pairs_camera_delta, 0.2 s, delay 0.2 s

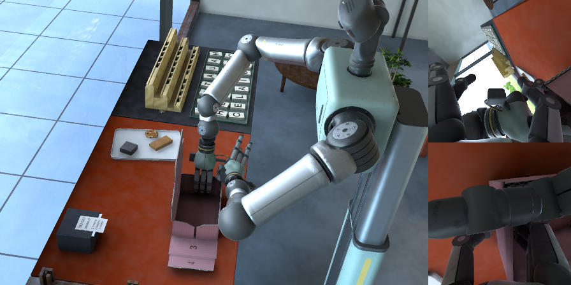R -42 162 1955, -10 91 39, -5 39 -92, 12, tips 0 -13 143, 23 16 146, 0 16 146, -23 17 146. L 50 65 1930, -11 -40 91, -62 74 25, 76, tips 0 42 146, 23 -97 134, 0 -51 146, -23 -102 130. Base. Camera 1344, 8 -79 -60

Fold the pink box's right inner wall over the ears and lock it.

R: position x=+1 y=+0 z=-2 rotation rx=-0.3 ry=+0.0 rz=-0.2 grip=-12 thumb thumb_x=+0 thumb_y=+19 thumb_z=-9 index index_x=+0 index_y=-12 index_z=-4 middle middle_x=+0 middle_y=-13 middle_z=-5 ring ring_x=+0 ring_y=-13 ring_z=-5 | L: position x=-1 y=+30 z=+6 rotation rx=+0.1 ry=+1.0 rz=-1.3 grip=+19 thumb thumb_x=+0 thumb_y=+20 thumb_z=-3 index index_x=+0 index_y=-4 index_z=-4 middle middle_x=+0 middle_y=+0 middle_z=+0 ring ring_x=+0 ring_y=-3 ring_z=-3 | base forward=+0 left=+0 turn_left=+0.0
